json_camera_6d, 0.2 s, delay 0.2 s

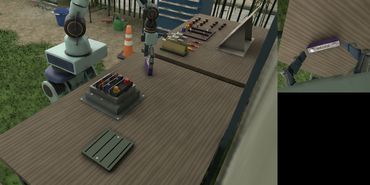R 54 -179 1237, -5 80 60, 15 60 -79, 132. Base. Camera 660, 5 -80 -60
{"arm": {"position": [0.054, -0.179, 1.237], "rotation": [0.988, -0.053, 0.147, 0.149, 0.601, -0.785], "gripper": 0.132}, "base": [0.000, 0.000, 0.000]}

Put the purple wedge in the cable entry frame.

{"arm": {"position": [0.054, -0.167, 1.246], "rotation": [0.988, -0.055, 0.145, 0.149, 0.601, -0.786], "gripper": 0.132}, "base": [0.000, 0.000, 0.000]}
